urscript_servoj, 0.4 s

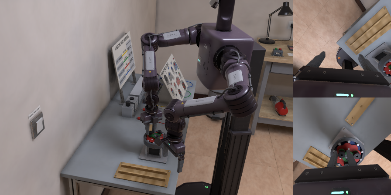R joints 83 4 -116 89 -63 -7 63, 385 31 139, -1 0 -100, -92 -39 1, 29. L joints 89 76 -120 121 -62 -15 -29, 328 322 171, -1 -1 -100, 36 -93 0, 109. Torso joints 878. Base. Camera 608 1370 1069, -13 -87 -47, -99 13 3
servoj([1.4475, 0.0635, -2.0262, 1.5587, -1.1035, -0.1144, 1.0917]) # right
rq_move(188) # right
servoj([1.5483, 1.3329, -2.0996, 2.1043, -1.0868, -0.2683, -0.4999]) # left
rq_move(3) # left
set_torso([0.878])
set_base([0.000, 0.000, 0.0000])

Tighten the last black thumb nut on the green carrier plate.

servoj([1.5664, -0.0056, -2.1837, 1.5919, -0.9509, -0.0211, 0.3024]) # right
servoj([1.5440, 1.3298, -2.1019, 2.1006, -1.0802, -0.2706, -0.5018]) # left
set_torso([0.880])
